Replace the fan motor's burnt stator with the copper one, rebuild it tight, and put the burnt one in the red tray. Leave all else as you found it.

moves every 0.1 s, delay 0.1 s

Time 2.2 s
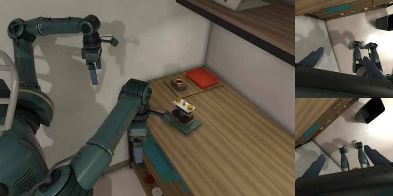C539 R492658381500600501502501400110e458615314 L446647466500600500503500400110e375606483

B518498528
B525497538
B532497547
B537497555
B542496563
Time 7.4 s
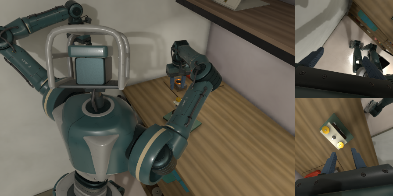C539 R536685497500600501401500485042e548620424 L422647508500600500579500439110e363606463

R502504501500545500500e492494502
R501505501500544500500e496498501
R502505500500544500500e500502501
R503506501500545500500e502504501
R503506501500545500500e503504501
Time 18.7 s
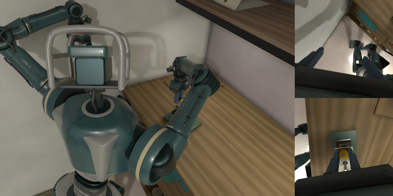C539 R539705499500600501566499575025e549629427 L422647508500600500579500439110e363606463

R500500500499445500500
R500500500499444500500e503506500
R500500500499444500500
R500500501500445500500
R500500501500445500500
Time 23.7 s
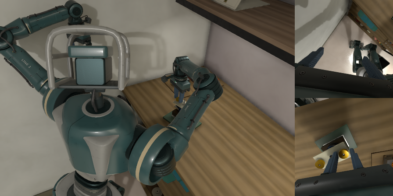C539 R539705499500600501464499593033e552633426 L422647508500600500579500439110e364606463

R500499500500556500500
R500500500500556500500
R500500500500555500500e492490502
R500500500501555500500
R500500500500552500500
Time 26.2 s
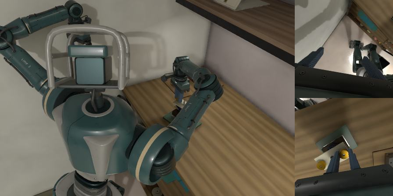C539 R539705499500600501451499587024e553634426 L422647508500600500579500439110e363606463

R500500501500444500500e502504499
R500500501500444499500
R500500501500445499500
R500500501500445500500
R500500501500444500500
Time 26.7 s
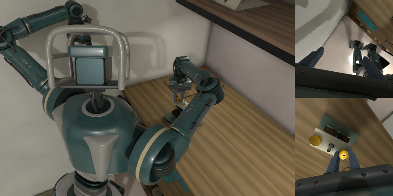C539 R539705499500600501400500502024e555637426 L422647508500600500579500439110e363606463

R500500501500444500500
R499500501500445500500
R499500501500445500500
R499500501500444500500
R499500501500444500500e500503501
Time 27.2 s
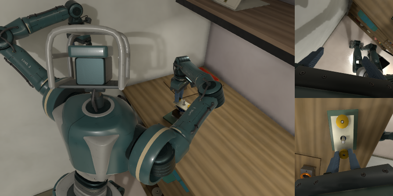C539 R540705499500600501447501415024e556641426 L422647508500600500579500439110e363606463

R499500501500445500500
R499500501500445500500
R499500501500444500500
R499500501500444500500
R499500501500444500500
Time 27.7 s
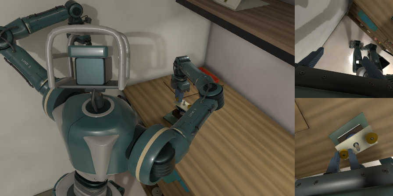C539 R540705499500600501546501411024e557643426 L422647508500600500579500439110e363606463

R499500500500445500500
R499500500500445500500e500500500
R499500500500448500510
R499500500500467500509
hold
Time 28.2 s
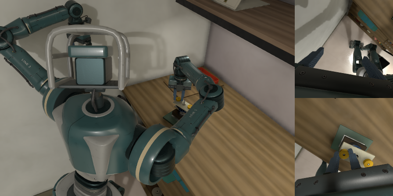C539 R539705499499600501599501488031e557644426 L422647508500600500579500439110e363606463

R500500500500498499500
R500500500500504499500
R500500500500523500500
R500500500500544500500
R501500500500554500500
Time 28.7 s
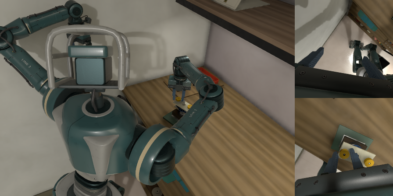C539 R539705499500600501595500470033e557644426 L422647508500600500579500439110e363606463

R500500500501555500500
R500500500501555500500
R500500500500555500500
R500500500500556500500e498494500
R500500500500556500500
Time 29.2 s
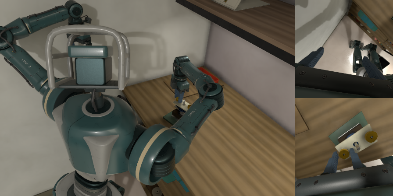C539 R539705499500600501523501403033e557643426 L422647508500600500579500439110e363606463

R500500500501555500500
R500500500501555500500
R500500500500555501500e498493499
R500500500500556501500
R500500500500556500500
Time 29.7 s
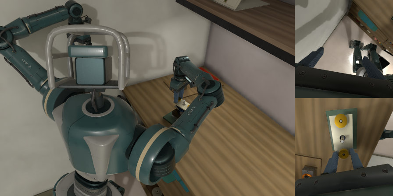C539 R539705499500600501428500430033e556640426 L422647508500600500579500439110e363606463

R500500500500555500500
R500500500500555500500
R500500500500555500500
R500500500500555499500
R500500500500556500500
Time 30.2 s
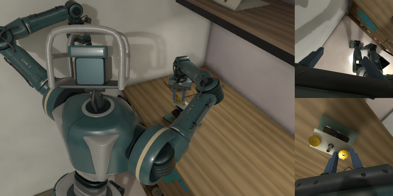C539 R539705499500600501404499526033e555637426 L422647508500600500579500439110e363606463

R500500500501556500500e496491501
R500500500500555500500
R500500500500555500500
R501500500500555500500
R500499500500555500500
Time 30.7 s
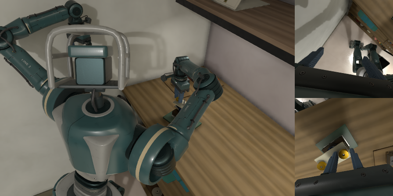C539 R539705499500600501474499596033e553633426 L422647508500600500579500439110e363606463

R499500500500555500500
R500500500500556500500e492490501
R500500500500556500500
R500499500500555500500
R500500500500551500500
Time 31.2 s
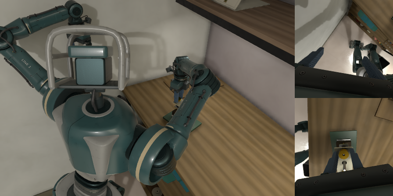C539 R539705499500600501570499572033e549629427 L422647508500600500579500439110e364606463

R501500500500532500500
R500500500500512500500
hold
hold
R500500500500499500487
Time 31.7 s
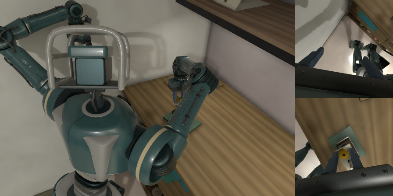C539 R539705499500600501592500539033e547627427 L422647508500600500579500439110e364606463

hold
hold
hold
R500500500500496500491
R500500500500477500500
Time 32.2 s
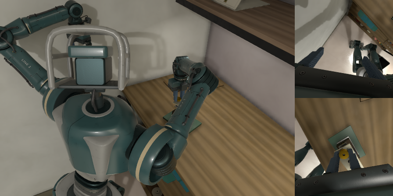C539 R539705499500600501591500541025e547627427 L422647508500600500579500439110e364606463

R500500500500457500500
R500500500500447500500
R500500500500445500500
R501500500500445500500
R501500500500445500500
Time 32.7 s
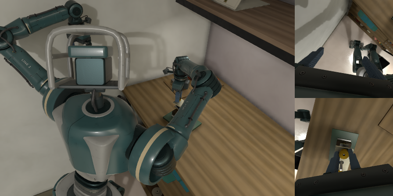C539 R539705499500600501531499595025e551630427 L422647508500600500579500439110e364606463

R501500500500444500500
R501500501500444500500
R500500501500445500500
R500500501500445500500e502504500
R500500501500445499500
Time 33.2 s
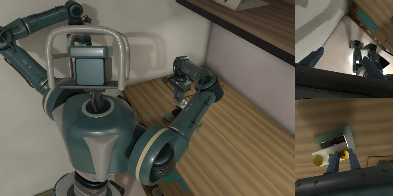C539 R539704499500600501442499581025e554635426 L422647508500600500579500439110e364606463

R500500501500445499500
R500500501500444500500
R500500501500444500500
R500500501500444499500
R500500501500445499500
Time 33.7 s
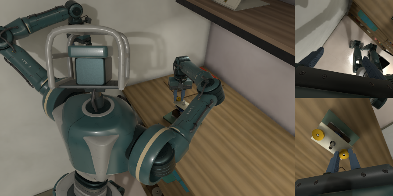C539 R539704499499600501402500481025e556638426 L422647508500600500579500439110e363606463

R499500501500445499500
R499500501500444499500
R499500501500444499500
R499500501500445500500e500503501
R499500501500445500500
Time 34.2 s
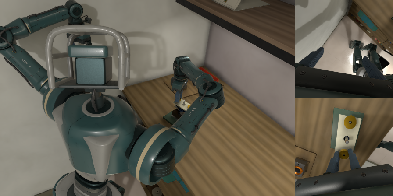C539 R540704499500600501466501406025e557641426 L422647508500600500579500439110e363606463

R499500501500444500500
R499500501500444500500
R499500501500444500500
R499500500500445500500
R499500500500445500500
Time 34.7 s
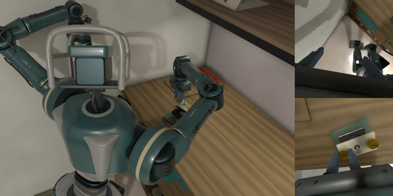C539 R540704499500600501564501423025e557644426 L422647508500600500579500439110e363606463

R499500500500444500500e500501501
R499500500500448500510
R499500500500468500508
R499500500500488500500
hold
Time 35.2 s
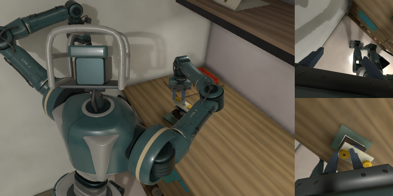C539 R539704499500600501600501491033e558645426 L422647508500600500579500439110e363606463

R501500500500504500500
R500500500500523500500
R500500500500544500500
R500500500500554500500
R500500500500555500500
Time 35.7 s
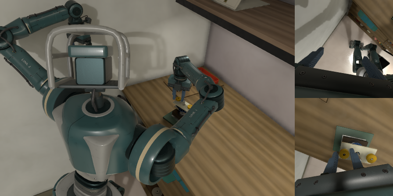C539 R539704499500600501587501451033e558644426 L422647508500600500579500439110e363606463

R500500500500555500500
R500500500500556500500e498494500
R500500500500556500500
R500500500500555500500
R500500500501555500500
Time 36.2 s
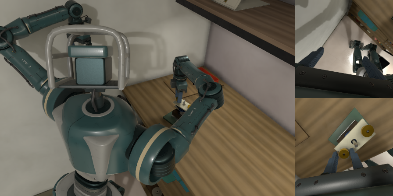C539 R539704499500600501502501400033e557642426 L422647508500600500579500439110e363606463

R501500500501555500500
R501500500500555500500e497492500
R500500500500556500500
R499500500501556500500
R500500500501555500500
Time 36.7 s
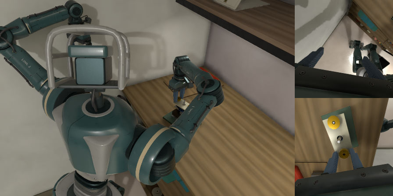C539 R539704499500600501415501447033e556639426 L422647508500600500579500439110e363606463

R501500500500555500500
R500500500500555501500
R499500500500555500500
R500500500500556500500
R500500500500556500500e495491501
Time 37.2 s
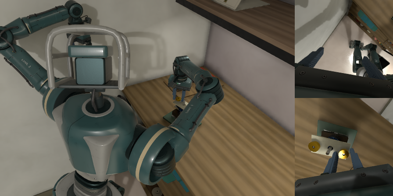C539 R539705499500600501411500545033e555637426 L422647508500600500579500439110e363606463

R500500500500555500500
R500499500500555500500
R500500500501555500500
R500500500500555500500
R500500500500556500500
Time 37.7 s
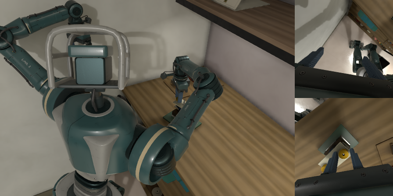C539 R539704499500600501483499599033e552633426 L422647508500600500579500439110e363606463

R500500500500556500500
R500500500500555500500
R500500500500555500500e491490502
R500499500500552500500
R500500500500532500500
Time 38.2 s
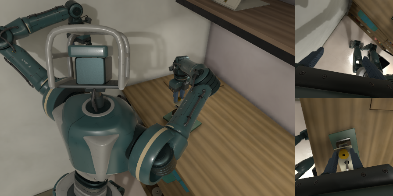C539 R539704499500600501583499557033e549628427 L422647508500600500579500439110e363606463

R501500500500511500500
R500500500500502500500
hold
hold
R500500500500499500487
hold
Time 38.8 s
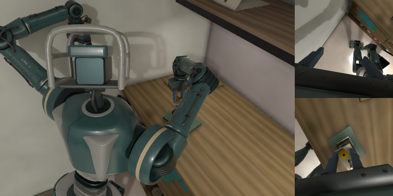C539 R539704499500600501592500539033e548627427 L422647508500600500579500439110e363606463

R500500499500500500500
hold
R500500500500497500500
R500500500500479500500
R500500500500461500490
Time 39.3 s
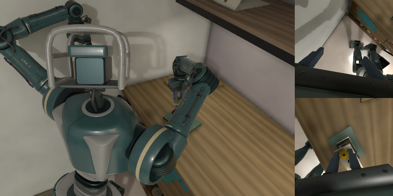C539 R539704499500600501589499545026e548627427 L422647508500600500579500439110e363606463

R500500500500452500500
R501501500500450500500
R501501500500450500500
R501501500500451500500
R501501500500451500500
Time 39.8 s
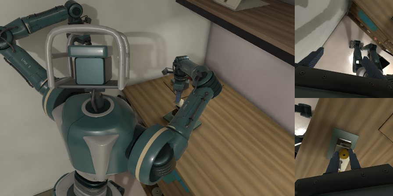C539 R539704499500600501521499598026e551631427 L422647508500600500579500439110e363606463

R501501500500450499500
R501501501500450499500
R501501501500450500500
R501501501500450500500
R501501501500451499500
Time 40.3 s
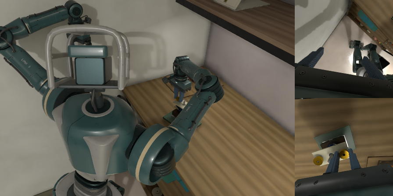C539 R539704499499600501434499575026e554635426 L422647508500600500579500439110e363606463

R501501501500451499500
R500501501500450499500e500503501
R500501502500450499500
R500501502500450499500
R500501502500450499500
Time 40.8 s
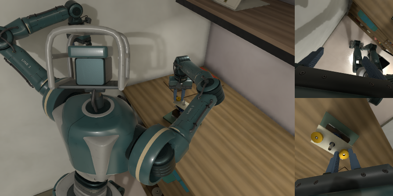C539 R539704499499600501400499492026e555638426 L422647508500600500579500439110e363606463

R500500502500454499500
R499499502500471499500
R499498501
R499498501501498500500
hold
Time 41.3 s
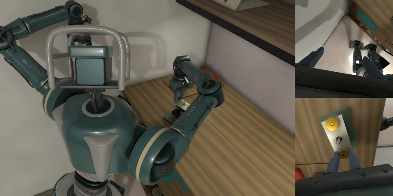C539 R540704499500600500418500442026e556640426 L422647508500600500579500439110e364606463

hold
R499499502
R499500502501496500500
R499501502501477500500
R499501501501457500500
R499501501500447500500
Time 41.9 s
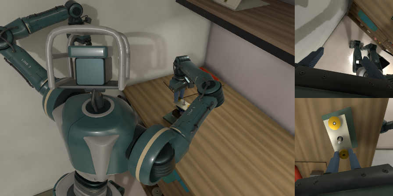C539 R540704499500600500428500431026e556640426 L422647508500600500579500439110e364606463

R499501501500445500500e500501500
R499501501500444500500
R499500501500448500500
R499499500500468500500
R499498500500488501500
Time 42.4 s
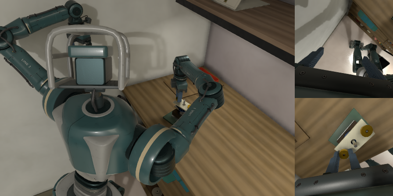C539 R540704499500600501519501402026e557642426 L422647508500600500579500439110e363606463

hold
R499499500500500500500
hold
hold
R499491500
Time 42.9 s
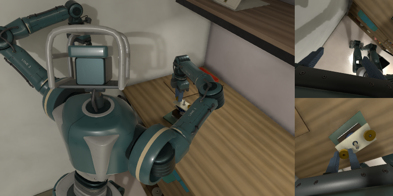C539 R539704499500600501529501404026e557642426 L422647508500600500579500439110e363606463

R499483499500501500500
R500478493500504501500
R503480484500509501500
R506487471500517500500
R507495459499524500500
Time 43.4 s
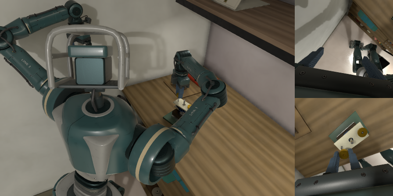C539 R540696496499600501522501403026e559637422 L422647508500600500579500439110e363606463

R508499452499528500500
R508500450500530500500
R508500449500530500500
R509501448499530501500e520491455
R509501448499531501500
